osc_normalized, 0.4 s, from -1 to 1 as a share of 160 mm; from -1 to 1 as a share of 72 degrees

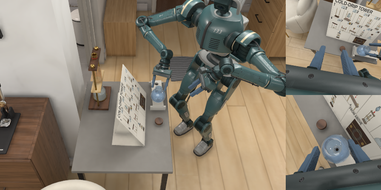R 422 -51 163, 49 33 -81, 56 -83 0, 70. L 477 249 424, 53 -37 -77, -57 -82 0, 39. Base. Camera 1264 866 1450, -41 -53 -74, -80 60 2

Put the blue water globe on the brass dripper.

[0.028, 0.018, -0.044, 0.000, 0.000, 0.000, -0.27, 0.000, 0.000, 0.000, 0.000, 0.000, 0.000, 0.29, 0.000, 0.000, 0.000]
